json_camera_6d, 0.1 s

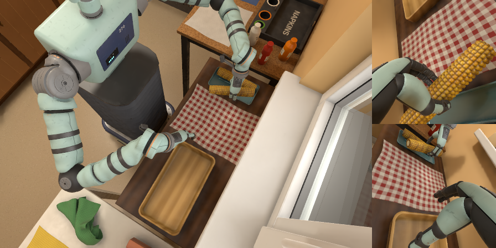R -24 67 864, 1 34 94, 90 -42 14, 81, tips 13 -10 103, 18 89 104, 3 90 105. L 205 -147 1013, 10 6 99, 12 -99 5, 38, tips 13 -15 104, 18 -65 105, 3 -65 105. Base. Camera 984, -1 -34 -94
{"right": {"position": [-0.024, 0.067, 0.864], "rotation": [-0.441, -0.842, 0.309, 0.897, -0.417, 0.144], "gripper": 0.081, "thumb": [0.013, -0.010, 0.103], "index": [0.018, 0.089, 0.104], "middle": [0.003, 0.090, 0.105]}, "left": {"position": [0.205, -0.147, 1.013], "rotation": [-0.988, -0.115, 0.108, 0.120, -0.992, 0.047], "gripper": 0.038, "thumb": [0.013, -0.015, 0.104], "index": [0.018, -0.065, 0.105], "middle": [0.003, -0.065, 0.105]}, "base": [0.000, 0.000, 0.000]}

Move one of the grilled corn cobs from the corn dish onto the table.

{"right": {"position": [-0.024, 0.066, 0.864], "rotation": [-0.442, -0.842, 0.309, 0.897, -0.417, 0.144], "gripper": 0.081, "thumb": [0.013, -0.010, 0.103], "index": [0.018, 0.089, 0.104], "middle": [0.003, 0.090, 0.105]}, "left": {"position": [0.196, -0.120, 1.005], "rotation": [-0.991, 0.132, 0.037, -0.127, -0.985, 0.116], "gripper": 0.023, "thumb": [0.014, -0.033, 0.100], "index": [0.017, -0.053, 0.103], "middle": [0.003, -0.058, 0.103]}, "base": [0.000, 0.000, 0.000]}
